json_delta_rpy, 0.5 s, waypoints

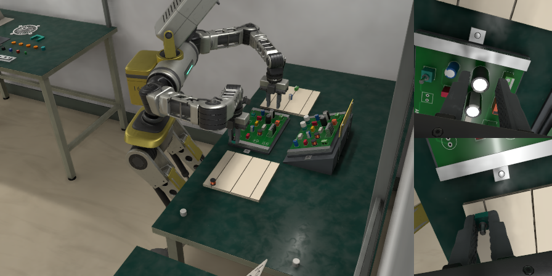R 306 -97 858, 0 0 -100, 98 -20 0, 15. L 420 175 863, 0 0 -100, 98 -19 0, 32. Base. Camera 628 -1536 1936, -23 78 -59, 97 25 -5

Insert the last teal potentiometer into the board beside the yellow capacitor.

{"right": {"position": {"x": 14.5, "y": 150.0, "z": 7.5}, "rotation": {"roll": -0.1, "pitch": 0.0, "yaw": 0.0}, "grip": 0.00}, "left": {"position": {"x": 52.6, "y": 182.0, "z": 3.3}, "rotation": {"roll": 0.2, "pitch": -0.1, "yaw": -0.5}, "grip": 0.26}}
